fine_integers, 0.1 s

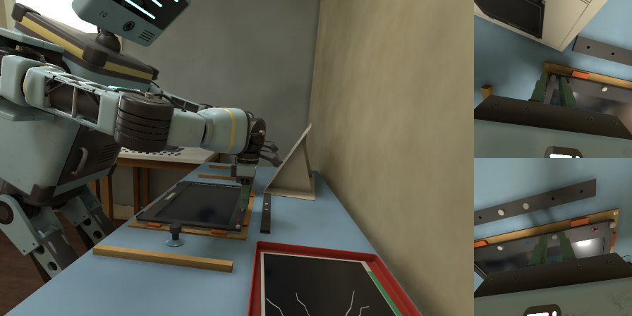R 561 -55 40, 0 0 -100, 0 -100 0, 24. L 557 179 35, 0 0 -100, 0 -100 0, 24. Base. Camera 619 -767 311, -12 97 -19, 99 13 5
56150,-5546,4031,-31397,12,33,2420,55721,17910,3516,-31404,2,-56,2424,0,0,0

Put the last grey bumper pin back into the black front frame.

59285,-3798,4894,-31393,-5,47,2420,55705,17945,4918,-31397,-5,-64,2424,0,-4,0
